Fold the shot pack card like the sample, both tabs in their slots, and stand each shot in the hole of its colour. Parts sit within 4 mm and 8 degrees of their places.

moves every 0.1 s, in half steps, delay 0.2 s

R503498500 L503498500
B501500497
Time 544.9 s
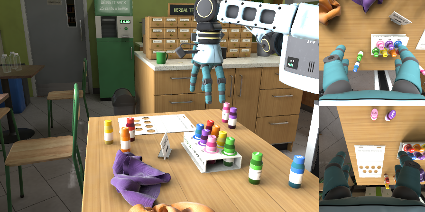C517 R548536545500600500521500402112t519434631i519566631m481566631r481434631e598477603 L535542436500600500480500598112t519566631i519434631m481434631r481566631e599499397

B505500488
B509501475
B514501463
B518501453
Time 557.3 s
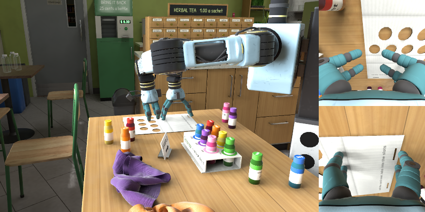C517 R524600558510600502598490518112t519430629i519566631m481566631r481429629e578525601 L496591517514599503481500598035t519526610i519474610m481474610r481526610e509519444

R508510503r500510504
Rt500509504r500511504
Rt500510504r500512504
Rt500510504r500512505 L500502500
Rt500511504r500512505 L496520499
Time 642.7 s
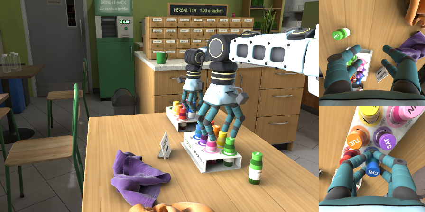C517 R538586533501600498574500567001t519494629i519511630m481514631r481488630e605518568 L542565421500600500407500463046t519531631i519469631m481469631r481531630e594511364

hold
hold
hold
R503498500
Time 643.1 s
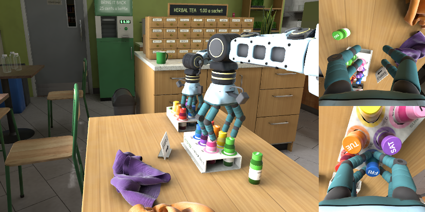C517 R538588533502600499574500567001t519494629i519511630m481514631r481488630e604518568 L542565421500600500407500463046t519531631i519469631m481469631r481531630e594511364

hold
Ri500492496 L506498495
Rt499498500i500498499m500494498r500504498 L517498473
R504494498t499485502i500511501m500507500r500491500 L536500445
R502470497t500477502i500519502m500516501r500482501 L557500410
R504440495t500477501i500520501m500517500r500482500 L573500385
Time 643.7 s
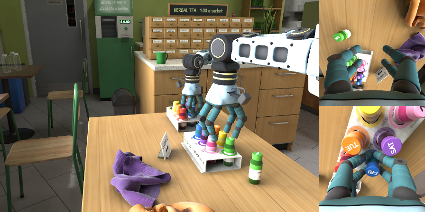C517 R538589533502600498574500567007t519490630i519512630m481515631r481486631e604518568 L544565417500600500407500463046t519531631i519469631m481469631r481531630e596511359

R505404486t500487500m500512500r500487500 L581500371
R510388473i500506500r500494500 L581500371
R523408435t500499500m500502500 L569500389
R536446397t500501500 L555500416
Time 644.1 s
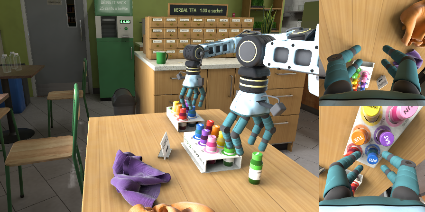C517 R538577532501600499574500567046t519469631i519531631m481530631r481470631e605517568 L555565398499600500407499463046t519531631i519469631m481469631r481531631e606511344

R545478369 L532500449
R549494360501500498500
R550498358
R550500358
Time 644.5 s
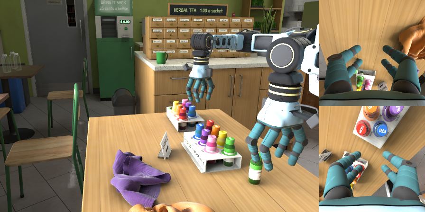C517 R544567513501600499574500567047t519469631i519531631m481531631r481469631e601516566 L564565384499600500407499463046t519531631i519469631m481469631r481531631e620512332

R550500358e422484440
R550500358
R550498358499500502500
R553500358
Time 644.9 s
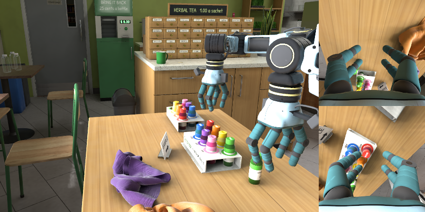C517 R552567488501600500574499567046t519469631i519531631m481531631r481469631e588518557 L564565384500600500407500463046t519531631i519469631m481469631r481531631e620512332

R553500358
R550500358
R550502358500500500500
R550504358
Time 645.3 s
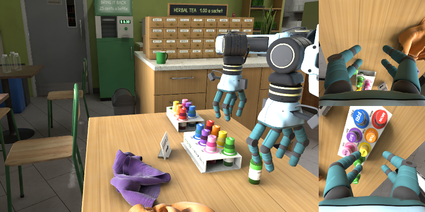C517 R562567459500600500574500567046t519469631i519531631m481531631r481469631e571516535 L564565384500600500407500463046t519531631i519469631m481469631r481531631e620512332

R551508361
R549514367
R540518388
R532520417
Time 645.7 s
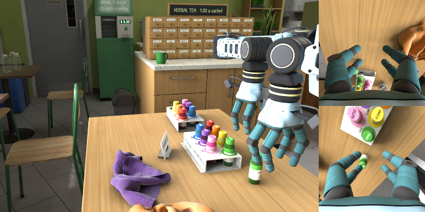C517 R569568437500600501574499567046t519469631i519531631m481531631r481469631e565517516 L564565384500600500407500463046t519531631i519469631m481469631r481531631e620512332

R517514453
R509506482
hold
R502500501
